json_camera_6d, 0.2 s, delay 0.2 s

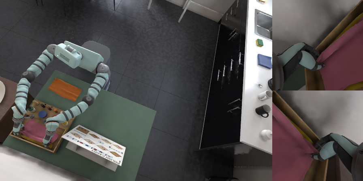R -835 296 1217, -21 47 86, -31 80 -51, 20, tips 13 23 105, 18 56 105, 4 55 105. L -638 375 1220, -21 47 86, 31 -80 51, 20, tips 13 -23 104, 18 -56 106, 4 -55 105. Base. Camera 2214, 19 -41 -89
{"right": {"position": [-0.835, 0.296, 1.217], "rotation": [0.928, 0.372, 0.023, -0.309, 0.803, -0.510], "gripper": 0.020, "thumb": [0.013, 0.023, 0.105], "index": [0.018, 0.056, 0.105], "middle": [0.004, 0.055, 0.105]}, "left": {"position": [-0.638, 0.375, 1.220], "rotation": [-0.928, -0.372, -0.020, 0.310, -0.801, 0.513], "gripper": 0.020, "thumb": [0.013, -0.023, 0.104], "index": [0.018, -0.056, 0.106], "middle": [0.004, -0.055, 0.105]}, "base": [0.000, 0.000, 0.000]}

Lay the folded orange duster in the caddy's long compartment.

{"right": {"position": [-0.829, 0.284, 1.195], "rotation": [0.927, 0.375, 0.021, -0.313, 0.801, -0.510], "gripper": 0.021, "thumb": [0.013, 0.022, 0.104], "index": [0.018, 0.056, 0.105], "middle": [0.004, 0.055, 0.105]}, "left": {"position": [-0.633, 0.362, 1.198], "rotation": [-0.928, -0.372, -0.020, 0.310, -0.801, 0.513], "gripper": 0.020, "thumb": [0.013, -0.022, 0.104], "index": [0.017, -0.056, 0.105], "middle": [0.004, -0.056, 0.105]}, "base": [0.000, 0.000, 0.000]}
